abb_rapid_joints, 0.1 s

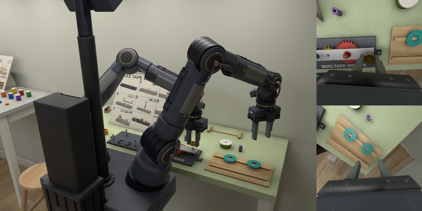R joints 23 10 -14 92 -15 67 -77, 356 -491 153, 0 0 -100, 71 -70 0, 50. L joints -43 62 28 78 -37 68 75, 317 -224 73, 0 0 -100, -13 -99 0, 29. Torso joints 493. Base. Camera -662 -608 663, 81 46 -37, 48 -87 -2
T_ROB_R: MoveAbsJ [23.1,9.5,-14.0,92.2,-14.9,67.0,-77.4], vmax, fine, tool0;
T_ROB_R: g_MoveTo 49.5;
T_ROB_L: MoveAbsJ [-43.1,61.8,27.6,78.1,-36.6,67.8,75.1], vmax, fine, tool0;
T_ROB_L: g_MoveTo 29.1;
Set_torso [492.9];
Set_base [0.0,0.0,0.0];

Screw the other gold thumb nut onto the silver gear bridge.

T_ROB_L: MoveAbsJ [-43.0,62.5,27.1,78.8,-37.0,66.4,75.4], vmax, fine, tool0;
T_ROB_L: g_MoveTo 0.0;
Set_base [0.2,-0.2,0.0];
